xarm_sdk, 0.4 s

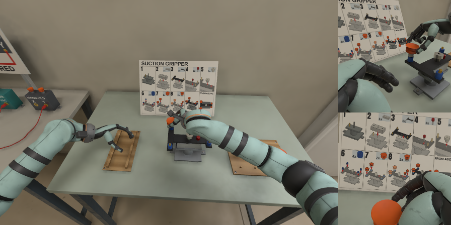R 559 19 150, 20 60 -77, 95 -32 -1, 31, tips 13 9 105, 13 69 105, 5 37 62. L 439 188 151, -26 -72 -65, -94 34 0, 55, tips 12 -6 105, 18 -73 106, 3 -73 106. Base. Camera 99 6 627, 73 4 -68, 6 -100 0
right.set_servo_cartesian([558.9, 19.3, 150.4, -179.0, -39.3, 70.4])
right.set_gripper_position(328)
right.move_thumb(12.6, 9.4, 104.6)
right.move_index(12.8, 69.2, 105.5)
right.move_middle(5.0, 36.9, 62.3)
left.set_servo_cartesian([438.8, 187.7, 151.0, 180.0, -49.8, -109.6])
left.set_gripper_position(580)
left.move_thumb(12.4, -5.7, 104.8)
left.move_index(17.7, -73.3, 105.8)
left.move_middle(3.0, -73.3, 105.6)
base.move(0.0, 0.0, 0.0)

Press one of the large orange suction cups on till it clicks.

right.set_servo_cartesian([559.2, 19.5, 166.1, -179.0, -38.4, 70.4])
right.set_gripper_position(274)
right.move_thumb(12.6, 14.9, 104.5)
right.move_index(12.8, 63.7, 105.5)
right.move_middle(5.0, 36.9, 62.4)
left.set_servo_cartesian([438.8, 187.9, 151.0, 180.0, -49.8, -109.6])
left.move_thumb(12.5, -5.4, 104.8)
left.move_index(17.7, -73.4, 105.8)
left.move_middle(3.0, -73.5, 105.6)
base.move(-0.1, 0.0, 0.0)
